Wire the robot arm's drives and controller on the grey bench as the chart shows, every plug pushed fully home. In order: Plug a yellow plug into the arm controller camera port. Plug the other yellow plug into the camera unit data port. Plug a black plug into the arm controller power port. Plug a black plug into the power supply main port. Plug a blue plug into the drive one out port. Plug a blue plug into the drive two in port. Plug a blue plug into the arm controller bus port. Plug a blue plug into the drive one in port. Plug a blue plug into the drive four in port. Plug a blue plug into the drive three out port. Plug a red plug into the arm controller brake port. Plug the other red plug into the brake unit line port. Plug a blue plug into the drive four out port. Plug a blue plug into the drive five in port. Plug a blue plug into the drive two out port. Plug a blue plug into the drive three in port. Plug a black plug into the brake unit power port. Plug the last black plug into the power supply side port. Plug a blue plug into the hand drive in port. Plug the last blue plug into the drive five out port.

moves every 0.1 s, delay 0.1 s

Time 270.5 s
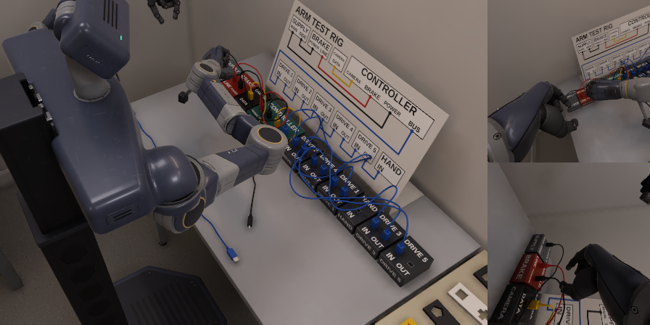C548 R483740562559566547460474588014t515526624i515568626m506543574r490540566l479539559e507713451 L441701572518594471415500447015t515474624i516432625m506456574r490460566l479461559e359703542

R505478466512509510500 L515510471497504498500
R510482461511508510500e514520473 L522515459495506498500
R514488456511508511500e515523466 L524516457495507497500
R517493453511508512500e511528460 L523516457495507497500
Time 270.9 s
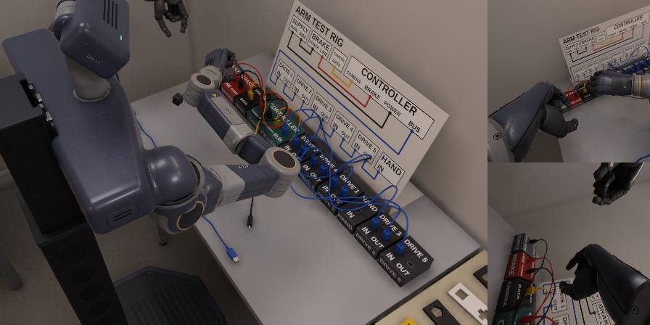C548 R487731547555566551476453585014t515526624i515568626m506543574r490540566l479539559e514721440 L448706559519592464412500453015t515474624i516432625m506456574r490460566l479461559e361709542

R518496452510507512500e507530455 L523516456495507497500
R519497451509507513500e503529452 L523516456495507497500
R519497450508507514500e499527451 L523517457495507497500
R519497451507507514500e495525450 L523517458495507497500
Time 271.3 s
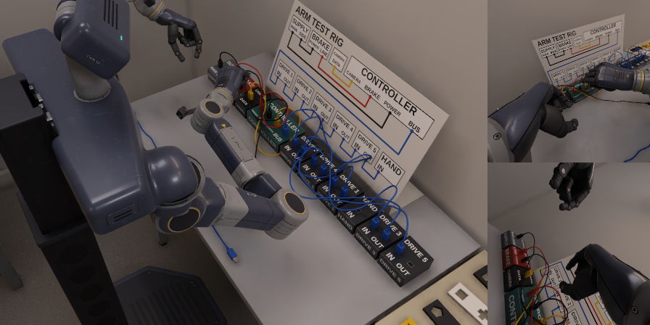C548 R495729526548568556497438578014t515526624i515568626m506543574r490540566l479539559e518734420 L459714539518588456407501463015t515474624i516432625m506456574r490460566l479461559e364717541

R519497451505506515500e492522450 L523516457495507497500
R519496451504506516500e489517450 L523516457495508497500
R519497451502506516500e488513451 L523516457495508497500
R519497451501506516500e488507453 L523516457495507497500
